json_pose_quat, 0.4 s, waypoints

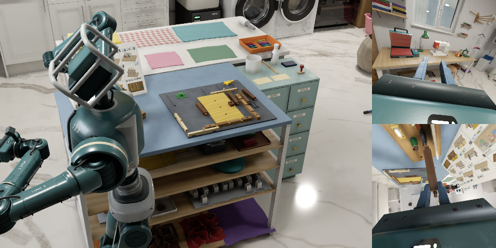R 132 -591 283, -63 -45 -64, 57 -82 1, 19. L 455 13 347, 97 -26 1, -26 -97 -1, 30. Base. Camera -56 1296 1225, -13 -82 -55, -99 15 0
{"right": {"position": [0.132, -0.591, 0.283], "rotation": [0.131, 0.863, 0.272, -0.405], "gripper": 0.019}, "left": {"position": [0.455, 0.013, 0.347], "rotation": [0.088, 0.699, -0.096, 0.703], "gripper": 0.030}, "base": [0.000, 0.000, 0.000]}

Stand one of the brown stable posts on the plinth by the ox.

{"right": {"position": [0.213, -0.507, 0.183], "rotation": [0.128, 0.864, 0.273, -0.403], "gripper": 0.000}}
